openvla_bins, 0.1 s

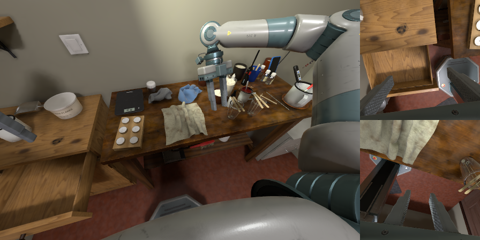R 168 -62 515, 23 90 36, 90 -34 28, 45. L -516 65 347, 0 64 77, 97 -19 16, 128. Base. Head -14 50. Camera 676, 0 -64 -77

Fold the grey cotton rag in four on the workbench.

124 130 131 131 138 132 89 141 125 134 128 137 138 237 128 128 128 128 128
